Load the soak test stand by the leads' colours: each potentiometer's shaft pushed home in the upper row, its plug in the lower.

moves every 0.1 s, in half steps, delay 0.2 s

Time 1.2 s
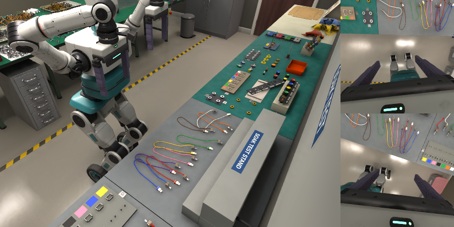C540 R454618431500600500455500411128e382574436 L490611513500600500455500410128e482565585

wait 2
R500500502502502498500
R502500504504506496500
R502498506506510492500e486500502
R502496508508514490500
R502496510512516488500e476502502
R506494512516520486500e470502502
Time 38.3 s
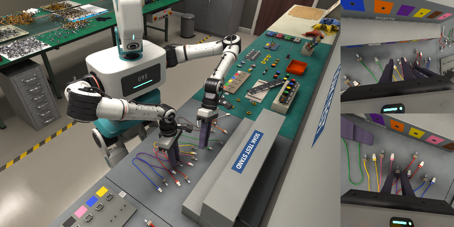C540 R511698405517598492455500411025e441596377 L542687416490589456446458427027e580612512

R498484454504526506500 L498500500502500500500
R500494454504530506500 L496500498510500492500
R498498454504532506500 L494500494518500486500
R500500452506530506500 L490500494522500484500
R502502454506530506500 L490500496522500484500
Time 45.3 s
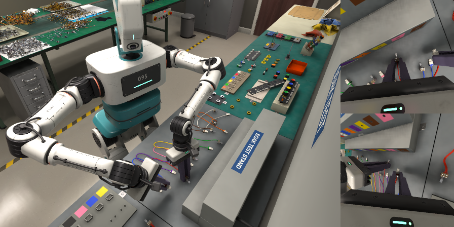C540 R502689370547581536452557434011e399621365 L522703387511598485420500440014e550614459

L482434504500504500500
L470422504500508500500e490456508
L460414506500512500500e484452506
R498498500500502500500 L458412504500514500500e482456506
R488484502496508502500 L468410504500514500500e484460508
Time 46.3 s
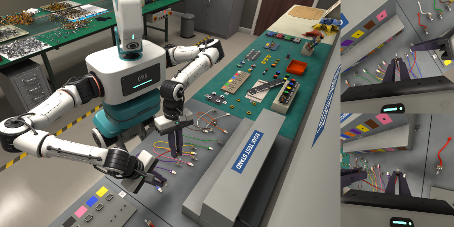C540 R496681371546585525441550437011e390615368 L515664388509598483410500456014e550597465

R472438508492524514500e490456516 L534488500
R486436512492524514500 L512498500
R508446516492522514500
R526460516494518512500
R522478510498510508500
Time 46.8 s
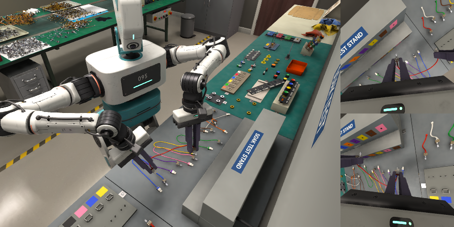C540 R489664374539592506422537449011e389603372 L526660388507598482408500461014e553597468

hold
R500500500500500498500
hold
hold
hold
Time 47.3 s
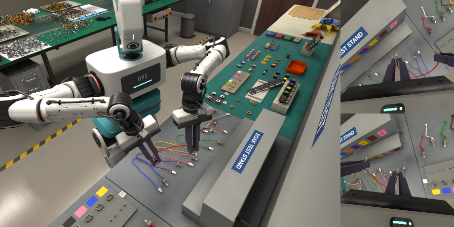C540 R493660376535594502417532454011e394600372 L526660388507598482408500461014e553597468

hold
hold
B500500506
B500500519
B500500533
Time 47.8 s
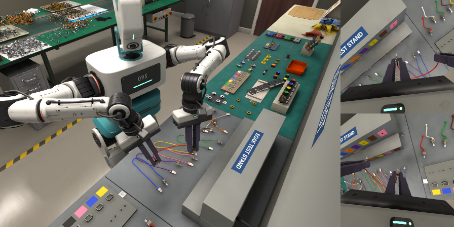C540 R493660376535594502417532453011e395600372 L526660388507598482408500461014e553597469

L504500502 B500500546
R502500500 B500500556
B500500564
R502500502 B500500569
B500500571
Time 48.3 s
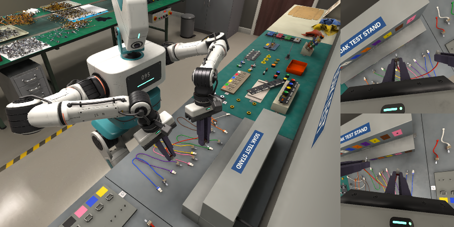C540 R511660384534594508426532441011e418600364 L542660402510598484415500447014e556597488

B500500570
B500500566
B500500559
B500500550
B500500539
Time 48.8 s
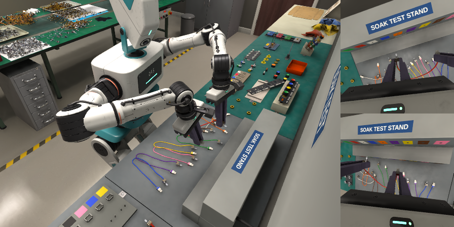C540 R537660404531594517444532423011e452599359 L562660429514598487433500426014e552597516

R498500498 B500500526
B500500511
R498500496 L498498496
hold
L500500500
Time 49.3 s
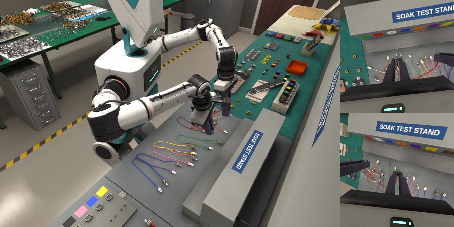C540 R546660413529594520453532418011e462600360 L568660442515598488441500419014e550597524

hold
hold
hold
R510504516498502500500 L516512506492500506500
R520508534496506502500 L534524514484500510500
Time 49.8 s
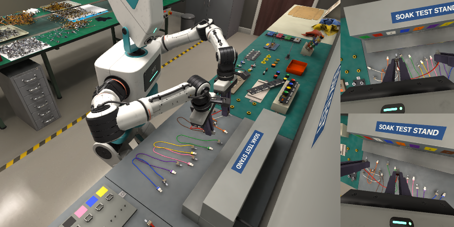C540 R545660413529594520453532418011e462600360 L567660441515598488441500420014e550597524

R530510552494508502500 L550532520478500516500
R534512560494508502500 L556536520476500518500
R534512558494510502500e560468548 L558540520474500518500
R530510554496510500500e552472548 L558538516476500516500
R524508542496506500500 L558534504484500512500
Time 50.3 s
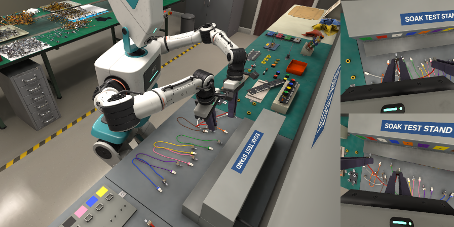C540 R552663424528595513447527420011e477593369 L579668445503596472442478421014e557610538

R516506528498504500500 L556528490492498506500
R508502514500502500500 L544520480
R502500504 L532508480
L516502488500500498500
hold
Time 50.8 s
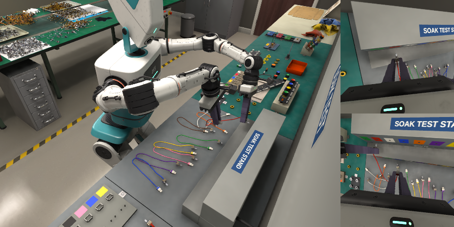C540 R557664433528595509443525422011e484590376 L593676444495592461445465424014e558619534

L500498500
L500498500
hold
hold
hold
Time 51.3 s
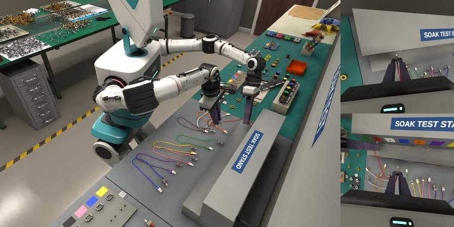C540 R557664433528595509443525421011e484590375 L595676443496592461445466424014e558619533

L504500496
L508498492
L508500492
L508500494
L510500494
L512500490
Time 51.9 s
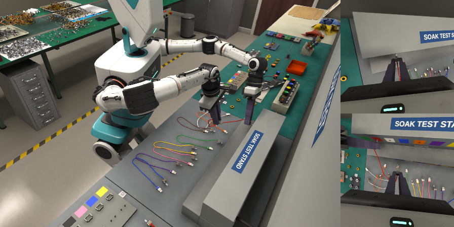C540 R557664433528595509443525421011e484590375 L596676442495592461445466424014e558620530

L516498488500500498500
L518498488498500496500
L522496486494500494500e498494490
L526496484494500492500
L524494486494498492500
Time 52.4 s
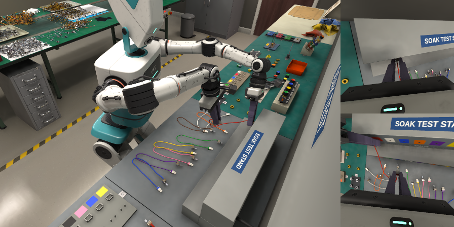C540 R557664433528595509443525421011e484590375 L599676440496592462444466425014e557620525

L524494486494498492500
L524494486
hold
hold
L512498494496496496500
L502500502500496500514
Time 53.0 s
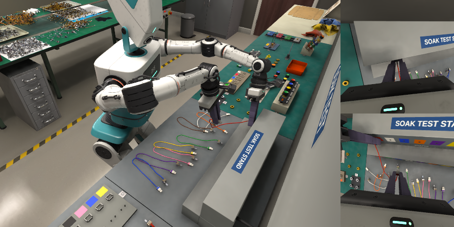C540 R557664433528595509443525421011e484590375 L599676439496592462443466425014e557619524

L498500502500498502500
hold
hold
hold
hold
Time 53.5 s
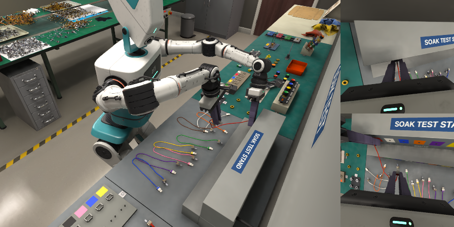C540 R557664433528595509443525422011e484590375 L599676439495592462444466424028e557619525

L500496502
L496476504
R502502502 L492456510
R512514512496500504500 L496450538502500498500
R526530524492500510500 L502454570506500496500
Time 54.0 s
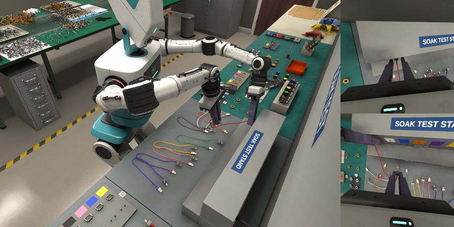C540 R557665433528595510443525421011e484590376 L598671441495592461444466424028e557617527

R540546538486500512500 L508470592508500496500e502474574
R548554544484500514500 L510486602508500496500e500480580
R552558548484500514500 L512492604510500496500e496488576
R552560550484500514500 L514492606510500496500e494490570
R552560552488500508500 L514490606510502496500e488490570
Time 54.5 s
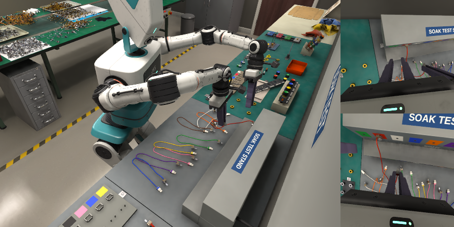C540 R568677443515599498441507419011e504594395 L600663465500595468443474422028e557611547

R552560556496500502500 L512490604510502494500
R550554554 L510492596510500494500
R548544546500500498500 L510494584510500496500
R542532526 L508494566508500498500
R532522506 L506496544
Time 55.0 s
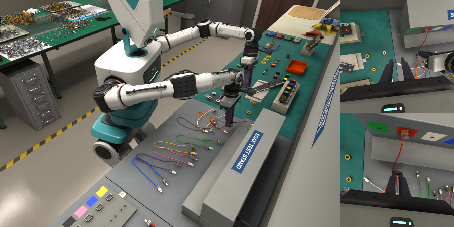C540 R582693458510599492441500419011e518609417 L604661493505597476442484421028e553610566

R518510498 L504498522502500500500
R506504500e500496506 L502500506502500500500
L500500500
hold
hold
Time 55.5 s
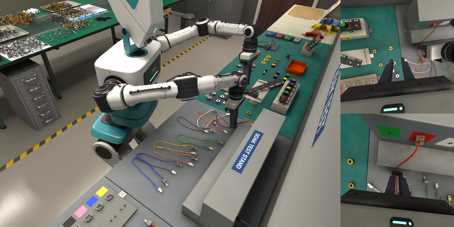C540 R586696458511599492441500419011e519612421 L605660499506597478442486420028e552610569

L500500500
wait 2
R504498498
R506498496
R508500496
R508500494
R512498490498500498500
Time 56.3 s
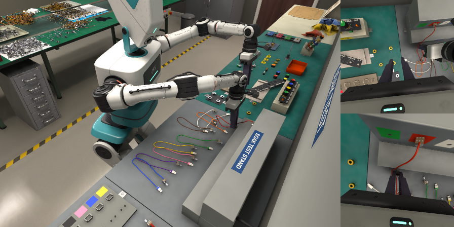C540 R587695458511599492441500419011e519613422 L605660499506597478442486420028e552610569

R518498482496500496500
R530496470494500490500
R540494458490502486500
R538494458
R540492458490502486500
